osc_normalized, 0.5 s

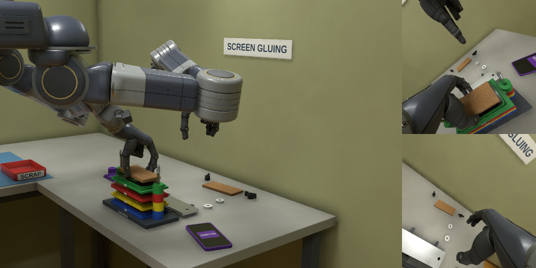R 516 -83 225, 0 0 -100, 100 0 0, 70, tips 15 4 125, 24 89 126, 7 89 125, -10 41 66, -21 40 59. L 377 -3 123, 1 0 -100, -100 0 -1, 52, tips 14 -12 125, 24 -79 125, 6 -79 125, -10 -42 58, -22 -40 53. Base. Camera -307 -1133 500, 61 77 -20, 79 -62 2

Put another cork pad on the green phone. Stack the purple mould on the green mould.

[0.000, 0.000, 0.000, 0.000, 0.000, 0.000, -0.47, 0.000, 0.000, 0.000, 0.000, 0.000, 0.000, 0.000, 0.000, 0.000, 0.000, 0.000, 0.000, 0.000, 0.000, 0.000, 0.001, 0.007, -0.056, 0.000, 0.000, 0.000, -0.23, 0.000, 0.068, 0.002, 0.002, -0.048, 0.005, 0.001, -0.049, 0.006, 0.000, 0.000, 0.000, 0.000, 0.000, 0.000, 0.000, 0.000, 0.000]
